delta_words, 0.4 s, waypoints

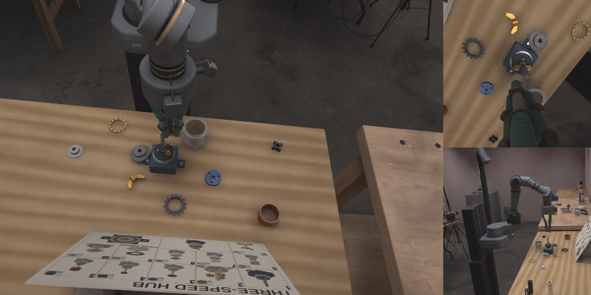R -45 612 410, 0 100 0, -95 0 31, 14. Base. Camera 795, 10 85 52, 99 -12 0

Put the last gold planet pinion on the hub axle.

R left 41 down 18 cw 13 close 3 B500500500
